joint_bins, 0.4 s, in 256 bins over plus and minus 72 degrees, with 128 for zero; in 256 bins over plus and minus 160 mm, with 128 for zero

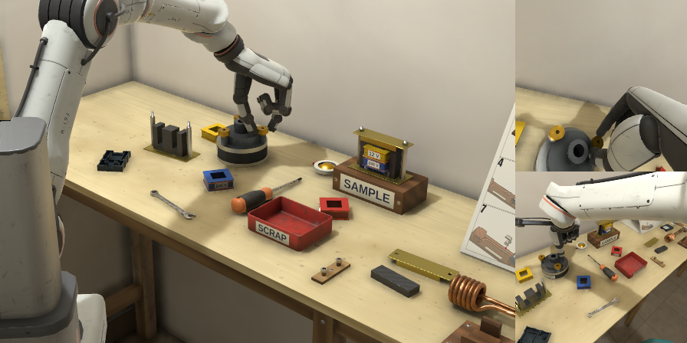R joints 30 29 81 -50 55 50, 644 -421 86, 1 0 -100, 26 -97 0, 10, tips 21 45 177, 22 90 178, 9 62 106, -14 57 94, -30 55 85. Torso joints 371. Base. Camera -1066 -263 799, 90 -8 -43, -8 -100 1

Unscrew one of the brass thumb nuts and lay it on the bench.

134 123 135 153 105 91 0 129 133 126 129 123 126 128 128 125 128 128 125 128 128 126 128 128 128 128
